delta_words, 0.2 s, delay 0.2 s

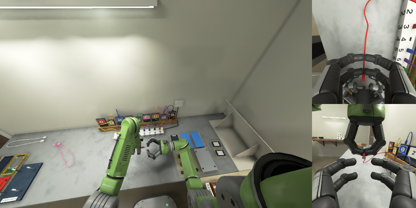R -64 695 296, -100 1 -7, -7 -7 99, 30, tips 19 -23 131, 18 23 131, -18 23 130, -18 -23 131. L -124 683 291, 0 100 0, -7 0 100, 0, tips 18 6 132, 18 -6 133, -18 -8 131, -18 8 131. Base. Camera 808, 0 69 72, 100 0 0

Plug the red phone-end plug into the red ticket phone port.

R left 27 up 1 near 2 tipaway 0i500500500m500500500r500500500 L right 0 open 1t500474475i500537460m500535465r500465465 B500500500
